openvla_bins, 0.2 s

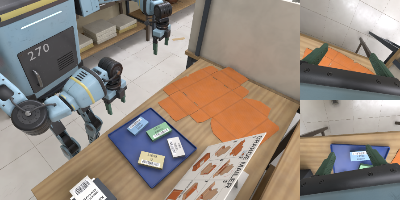R -151 26 900, 0 71 71, 55 -59 59, 80. L 63 -299 1132, 0 69 73, 55 -61 58, 110. Base. Camera 1582, 0 -69 -73

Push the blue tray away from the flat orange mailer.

142 157 111 122 130 128 93 128 128 128 128 128 128 255 128 128 128
